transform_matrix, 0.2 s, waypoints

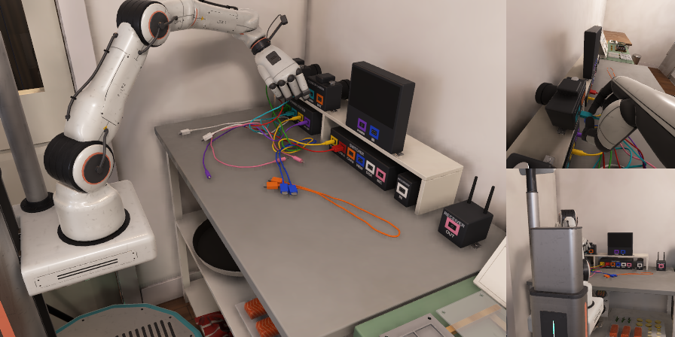R 750 180 994, 48 -5 -87, -9 -100 1, 0, tips 25 52 154, 26 81 156, 9 64 88, -14 62 79, -31 60 72. Base. Camera 55 -946 1504, 36 78 -51, 91 -42 -1
matrix: 0.870 -0.091 0.484 0.750 -0.077 -0.996 -0.050 0.180 0.487 0.007 -0.874 0.994; gripper: 0.000; thumb: 0.025 0.052 0.154; index: 0.026 0.081 0.156; middle: 0.009 0.064 0.088; ring: -0.014 0.062 0.079; little: -0.031 0.060 0.072
base: 0.000 0.000 0.000

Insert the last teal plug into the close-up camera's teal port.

matrix: 0.871 -0.088 0.483 0.752 -0.073 -0.996 -0.049 0.181 0.485 0.007 -0.874 0.994; thumb: 0.030 0.080 0.138; index: 0.032 0.053 0.136
